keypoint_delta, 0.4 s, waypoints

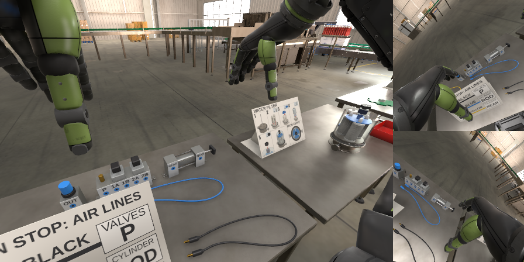R 119 120 371, 0 100 0, -49 0 87, 96, tips 15 -12 123, 21 106 124, 4 106 125, -13 107 122, -28 104 102. L -118 75 158, 0 100 0, 49 0 -87, 96, tips 15 12 123, 21 -106 124, 4 -106 125, -13 -107 122, -28 -104 102. Base. Head -29 32. Camera 604, 0 54 84, 100 0 0

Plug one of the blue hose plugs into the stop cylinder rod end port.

R501500500500500500500500500 L501500500 B597468419
